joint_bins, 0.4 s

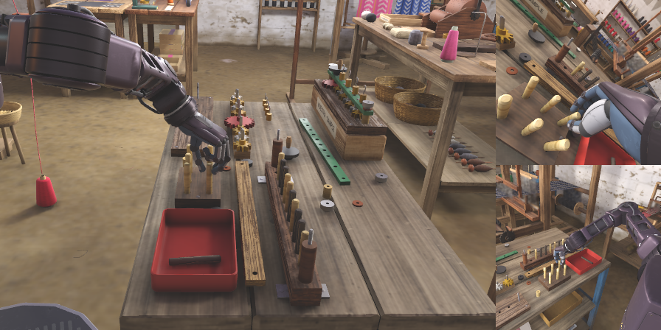R joints 108 60 -125 122 -133 67 -85, 482 -243 84, 0 0 -100, 94 -33 0, 11, tips 13 26 104, 20 50 105, 5 49 106, -8 34 56, -18 33 50. Torso joints 611. Base. Camera 218 -1013 482, 37 82 -43, 92 -39 5

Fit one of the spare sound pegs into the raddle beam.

128 128 128 128 128 128 128 15 128 130 128 128 127 128 128 126 128 128 128 128 128 128 128 128 128 128 128
